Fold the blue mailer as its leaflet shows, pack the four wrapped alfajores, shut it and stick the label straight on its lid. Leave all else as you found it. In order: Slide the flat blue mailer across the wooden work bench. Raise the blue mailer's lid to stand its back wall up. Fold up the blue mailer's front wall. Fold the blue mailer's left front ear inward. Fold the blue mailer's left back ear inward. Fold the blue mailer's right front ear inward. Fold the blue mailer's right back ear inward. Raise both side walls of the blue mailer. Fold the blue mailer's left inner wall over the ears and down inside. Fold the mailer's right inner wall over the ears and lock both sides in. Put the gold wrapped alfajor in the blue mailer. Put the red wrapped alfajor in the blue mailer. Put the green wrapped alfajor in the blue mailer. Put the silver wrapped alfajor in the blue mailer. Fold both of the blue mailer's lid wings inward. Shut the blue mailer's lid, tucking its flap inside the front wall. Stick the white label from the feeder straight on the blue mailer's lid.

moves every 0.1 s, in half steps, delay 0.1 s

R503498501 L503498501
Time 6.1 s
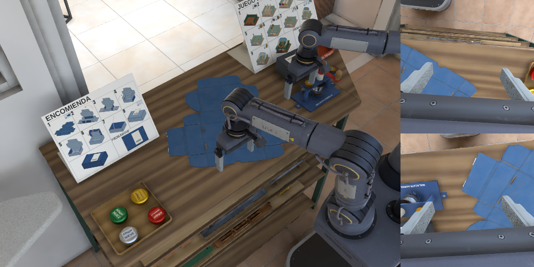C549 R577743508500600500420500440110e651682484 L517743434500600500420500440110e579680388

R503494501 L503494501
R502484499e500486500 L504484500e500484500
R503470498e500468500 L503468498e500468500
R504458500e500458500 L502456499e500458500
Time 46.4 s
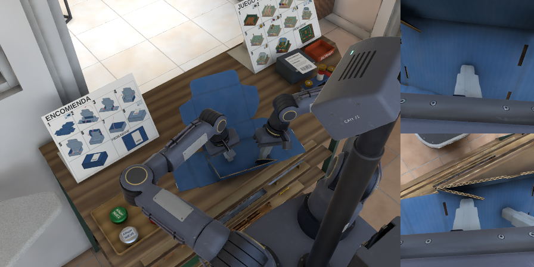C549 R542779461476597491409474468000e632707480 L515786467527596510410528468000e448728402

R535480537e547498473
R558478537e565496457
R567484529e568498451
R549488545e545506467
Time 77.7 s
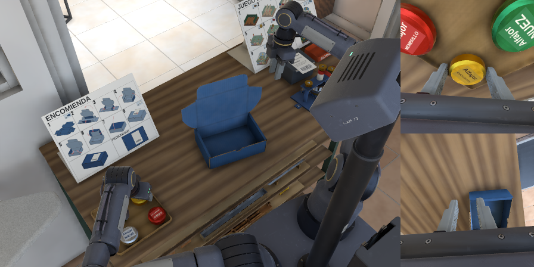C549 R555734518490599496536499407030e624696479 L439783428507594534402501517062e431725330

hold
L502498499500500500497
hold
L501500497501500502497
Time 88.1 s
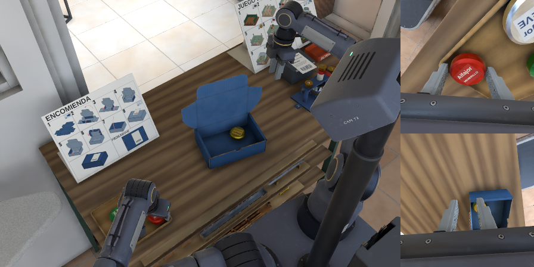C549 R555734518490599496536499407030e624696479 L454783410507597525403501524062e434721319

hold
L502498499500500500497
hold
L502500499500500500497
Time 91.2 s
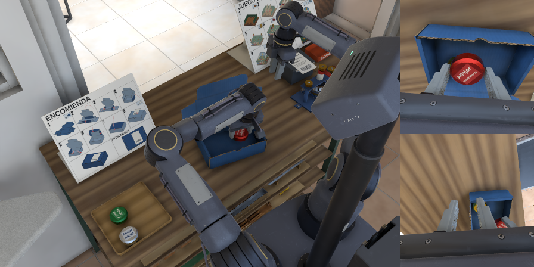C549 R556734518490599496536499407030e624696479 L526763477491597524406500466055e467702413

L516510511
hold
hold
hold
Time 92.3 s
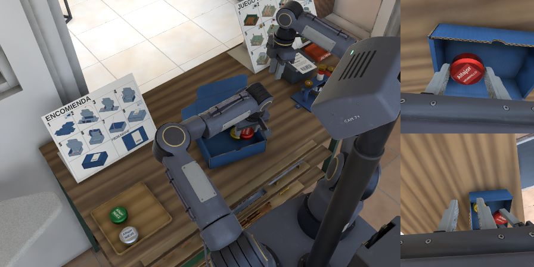C549 R555734518490599495536499407030e624696479 L529765480492597525406501465055e472704417

L499556498e499534510
L501548497e499534510
L501536497
L499524498500500500500
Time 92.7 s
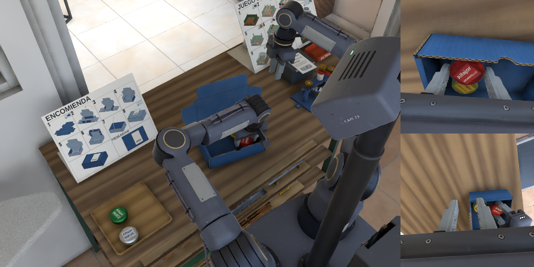C549 R555734518490599495536499407030e624696479 L529779480491597524406500465055e472710419

L500518496500500500512
hold
L499500498
L499498498
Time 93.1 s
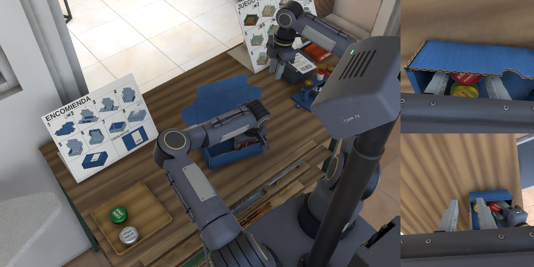C549 R555734518490599495536499407030e624696479 L529783480491597524406500465056e472712420

hold
hold
L501472497
L498444497
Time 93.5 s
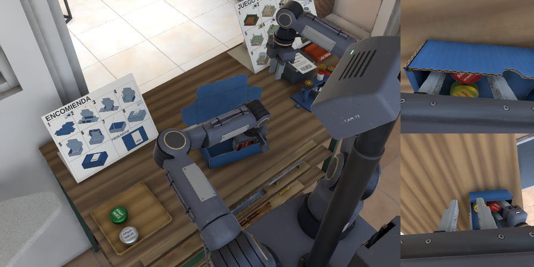C549 R555734518490599495536499407030e624696479 L529783480491597524406500465067e472712420

L483418492e488462481
L462408484e474458469
L430428471500498500500e449466452
L402456460501496502500e429476436
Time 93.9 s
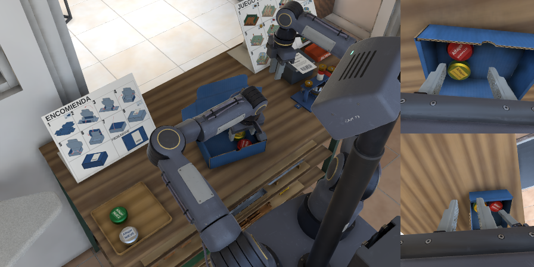C549 R555734518490599495536499407030e624696479 L523765478491597525406501465067e469704415

L385482456501494502500e420488425
L385494456503494501500e425494422
L383500452503494501500e430496414
L385500447501494502500e439494409
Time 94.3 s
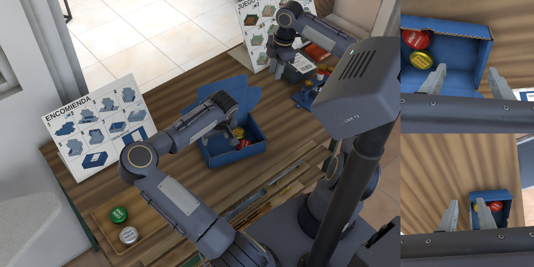C549 R555734518490599495536499407030e624696479 L502762469490596525408501462067e453700399

L390500441501494502500e445496404
L391498434501494502500e450498397
L397498425501496502500e459494389
L402500417501496502500e468494384
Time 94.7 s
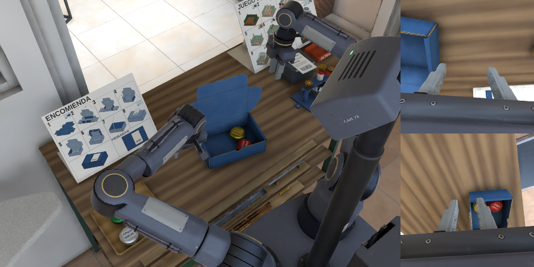C549 R555734518490599495536499407030e624696479 L474762455488596526410500457067e440699377

L407500419503494501500e478496384
L406500417503494501500e488496383
L404500414501494502500e497498382
L407500414501494502500e504504389
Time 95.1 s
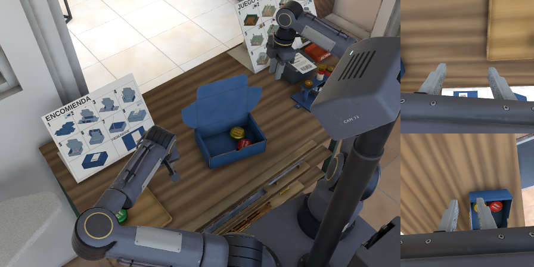C549 R555734518490599495536499407030e624696479 L453762437486595528411501454067e435698351

L409502418501494502500e511506397
L406506417501494502500e516510401
L417516427501494502500e515516418
L431528439503494501500e511522439
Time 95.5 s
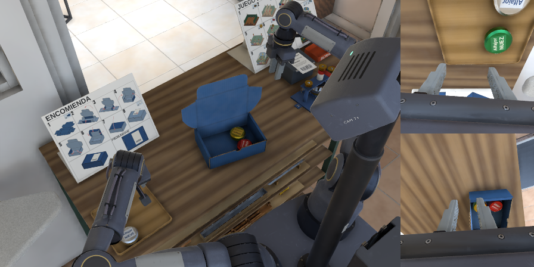C549 R555734518490599495536499407030e624696479 L435762421484595528413500451067e437699327

L446536456501494502500e505524459
L468536475501496502500
L488522489
hold
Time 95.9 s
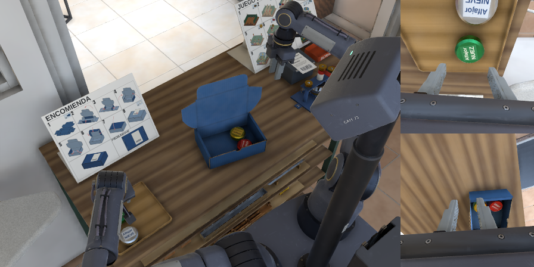C549 R555734518490599496536499407030e624696479 L424770411483594529415501448067e439704317

hold
L502498499
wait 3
L503498501
hold
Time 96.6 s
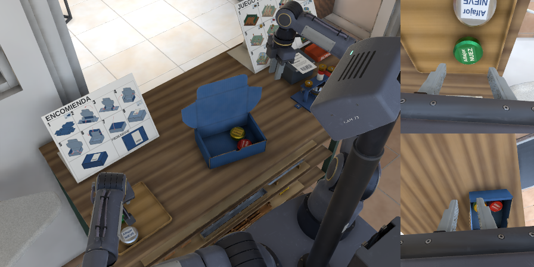C549 R555734518490599496536499407030e624696479 L423771411483594529415500447067e439704316

hold
hold
L501520497
L499540498
L499546498
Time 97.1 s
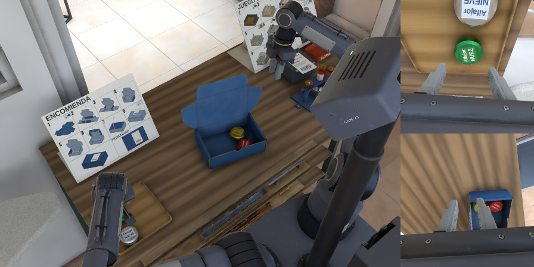C549 R555734518490599496536499407030e624696479 L423772411483594529415500447067e439705317

L499540498e491530501
L502534499
L502524499
L501512497
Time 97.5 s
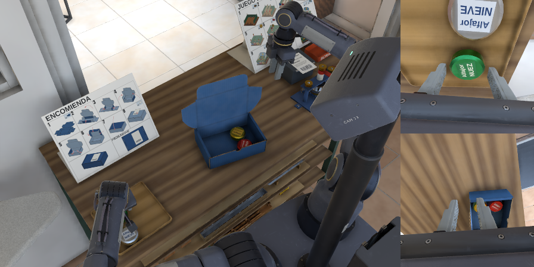C549 R555734518490599496536499407030e624696479 L423782411483594529415500447067e437711317

L501502497
hold
L502498499500500500497
hold
hold
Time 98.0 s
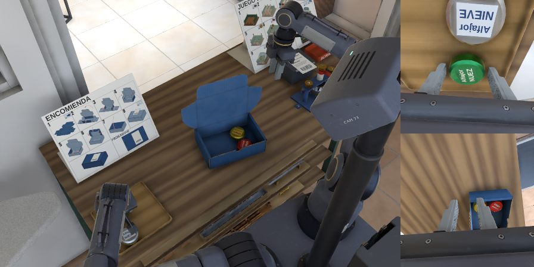C549 R555734518490599496536499407030e624696479 L423783411483594529415500447067e437711317

hold
L502500499500500500497
hold
L502498499500500500497
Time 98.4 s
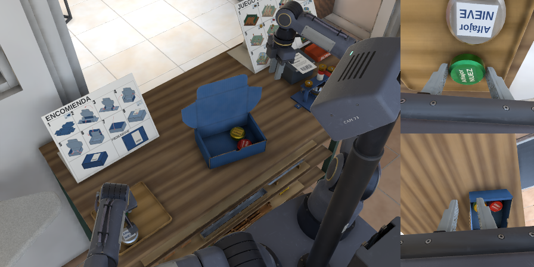C549 R555734518490599496536499407030e624696479 L423784411483594529415500447061e437711318

hold
L501498497501500502497
hold
hold
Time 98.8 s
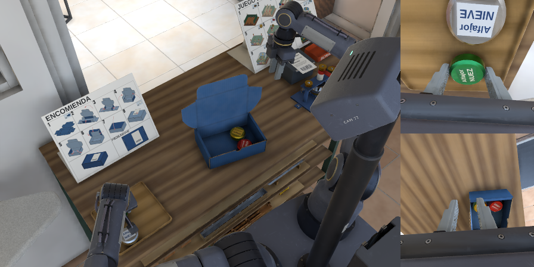C549 R555734518490599496536499407030e624696479 L423783411482594529415500447057e437711317

L502500499500500500497
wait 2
L500480500
L501456502
L505432504e509468499
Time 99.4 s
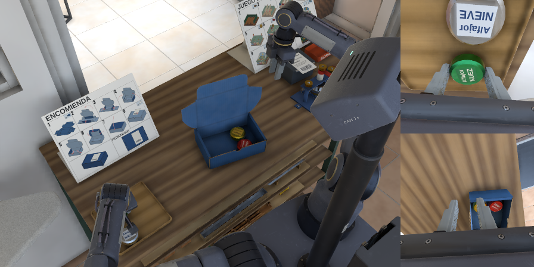C549 R555734518490599496536499407030e624696479 L423782411482594529415500447056e437710317

L515420512e509464506
L537422536500504500500e501462532
L561438561500506500500e492464559
L579462578500506500500e483478583
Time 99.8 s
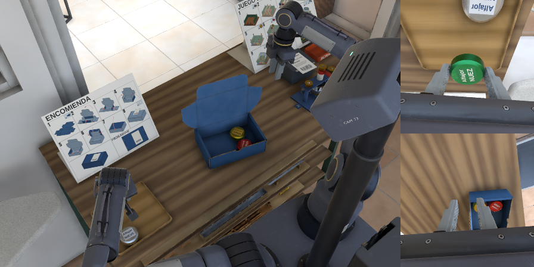C549 R555734518490599496536499407030e624696479 L427767415483594529414500448056e438702320

L585486584500506500500e480492597
L588498589502508499500e484498607
L587498587502508499500e490502610
L588498589500506500500e497506617
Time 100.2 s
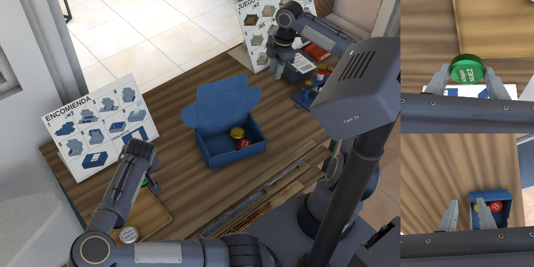C549 R555734518490599496536499407030e624696479 L444762433484594530412500453056e435699340

L586498585500506500500e506506616
L587498587502508499500e516508617
L590496588502508499500e525510616
L589498583500506500500e533512614
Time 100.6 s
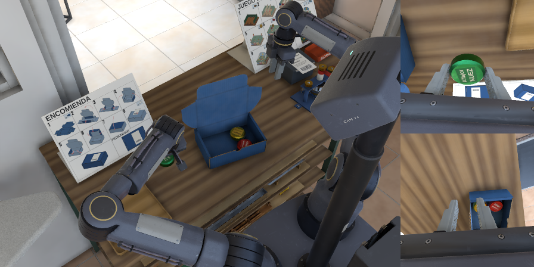C549 R555734518490599496536499407030e624696479 L461762451486594530410500456056e436700366

L592498584501506502500e544510612
L593498578503506501500e550510603
L596498572502506499500e557510596
L588500563502506499500e557514585
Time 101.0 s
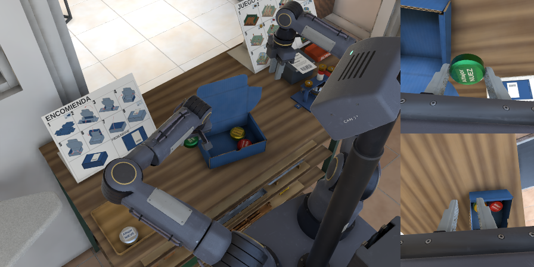C549 R555734518490599496536499407030e624696479 L483762472487594531408500461056e445702390

L580504556502506499500e555518574
L557512542500504500500
L536518532
L517512516
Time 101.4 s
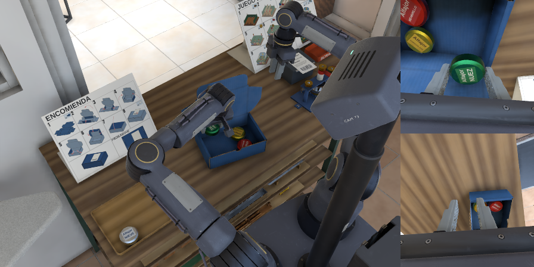C549 R555734518490599496536499407030e624696479 L500764485488594531406500465056e457705406

hold
hold
hold
hold
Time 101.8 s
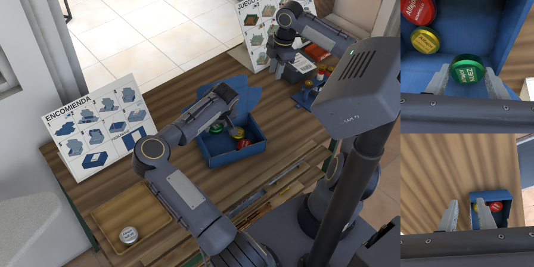C549 R555734518490599496536499407030e624696479 L503766487488594531406500465056e459706408

hold
L498498497
hold
L498496497
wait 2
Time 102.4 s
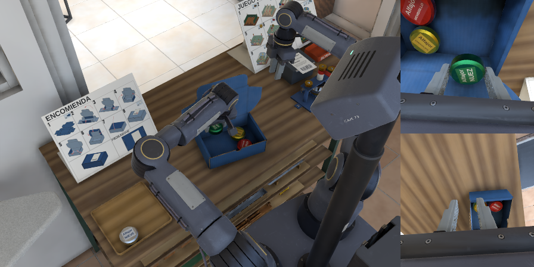C549 R555734518490599495536499407030e624696479 L502765487488594532406500465056e459706408

hold
L501520497
L501544497
L500556496e494534506
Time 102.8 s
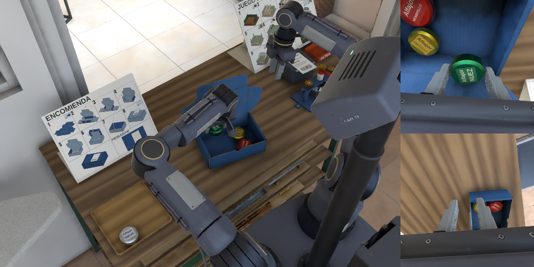C549 R555734518490599495536499407030e624696479 L502767487488594532406500465056e459706408

L498558497
L501546497
L501536497
L501524497
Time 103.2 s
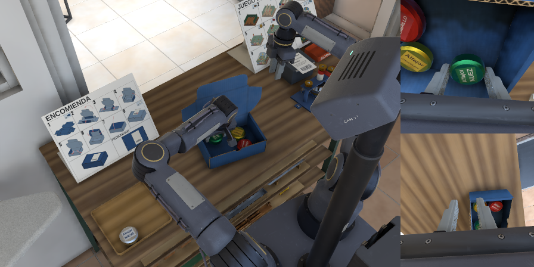C549 R555734518490599495536499407030e624696479 L502779487488594531406500465056e458712410

L499518498502500499511
hold
hold
L501498497
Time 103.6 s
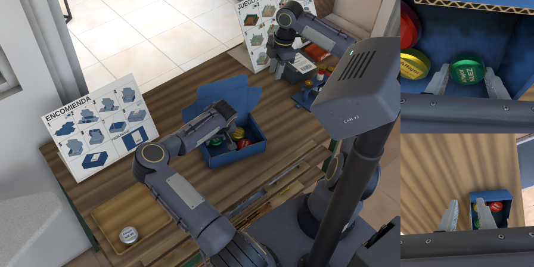C549 R555734518490599496536499407030e624696479 L502783487489594532406501465059e458714410

hold
hold
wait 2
L501472497
L497442495e497478492
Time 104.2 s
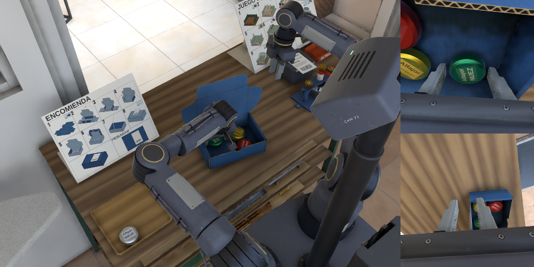C549 R555734518490599495536499407030e624696479 L502783487489594532406501465067e458714410

L484414486e490462480
L467404473500498500500e481452465
L440426453500494500500e460462443
L415458431500492500500e443472420
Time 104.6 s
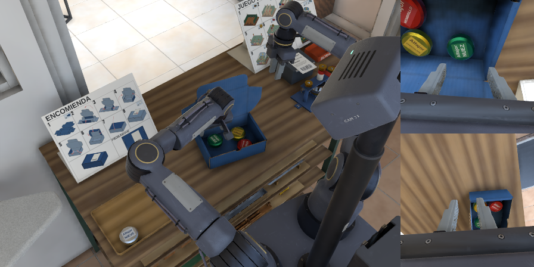C549 R555734518490599495536499407030e624696479 L497765483488594532407501464067e456706405

L402482415500492500500e438478404
L404496406498492501500e440486396
L414500400500492500500e449488391
L426500395500492500500e460484386
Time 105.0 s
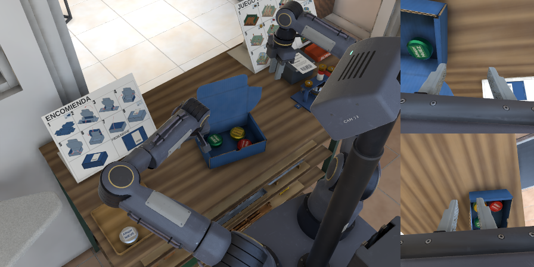C549 R555734518490599495536499407030e624696479 L479762467486594531409500459067e443701385

L428500387498492501500e468484376
L433500389500492500500e481484375
L435500387500490500500e493484370
L435500387499492498500e504490370
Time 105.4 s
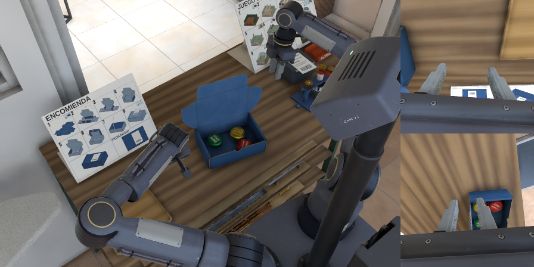C549 R555734518490599495536499407030e624696479 L464762444484594531411500454067e436697357

L435500387497492499500e514492367
L435500387498492501503e526494368
L433502389500492500500e538498372
L434506390500490500500e546506377
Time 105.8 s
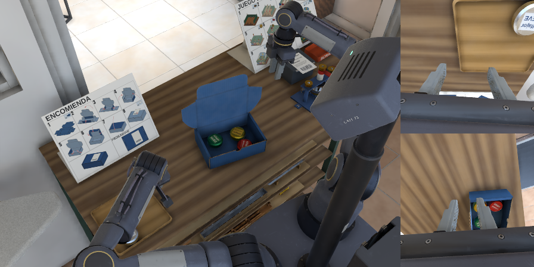C549 R555734518490599495536499407030e624696479 L448762416483594529415500448067e439695327

L440516400500490500500e544516400
L449528414498492501500e536522418
L463536441498492501500e522522451
L477538463500492500500
